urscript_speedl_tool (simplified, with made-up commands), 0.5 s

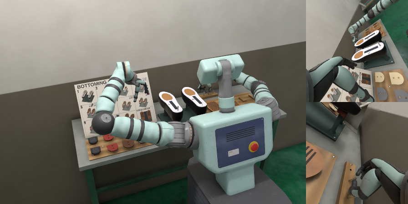R 311 880 1590, 0 100 0, -99 0 12, 7, tips 15 26 90, 15 53 92, 5 36 62. L -84 664 1185, 0 100 0, -58 0 -82, 81, tips 13 10 103, 18 -89 104, 3 -90 105. Base. Camera 913, -2 51 86, 100 4 0

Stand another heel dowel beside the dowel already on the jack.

right: speedl(in_tool([0.000, 0.001, 0.016, 0.00, 0.00, 0.00]), a=5)
right: rq_move(246)
right: set_thumb([0.000, 0.006, 0.000])
right: set_index([-0.001, -0.007, 0.000])
right: set_middle([0.000, 0.000, 0.000])
left: speedl(in_tool([0.000, 0.000, 0.000, 0.00, 0.00, 0.00]), a=5)
left: rq_move(0)
left: set_thumb([0.000, 0.000, 0.000])
left: set_index([0.000, 0.000, 0.000])
left: set_middle([0.000, 0.000, 0.000])
set_base([0.000, 0.000, 0.000])
